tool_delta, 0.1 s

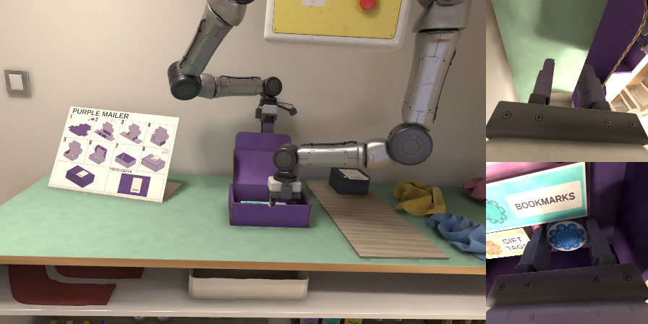R 153 433 940, 1 100 -1, 100 -1 7, 50. L 108 251 1215, 1 97 -25, 6 -25 -97, 34. Base. Camera 466, 2 29 96, 100 -7 0

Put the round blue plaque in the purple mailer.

R500501504500500500511 L500500500
